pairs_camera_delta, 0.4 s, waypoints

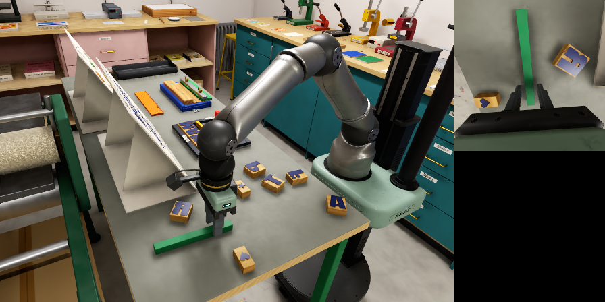R -29 167 710, -5 84 54, -43 -51 75, 31. Base. Camera 556, 5 -84 -54

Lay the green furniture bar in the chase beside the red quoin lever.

position x=+0 y=+10 z=+7 | base forward=+0 left=+0 turn_left=+0.0
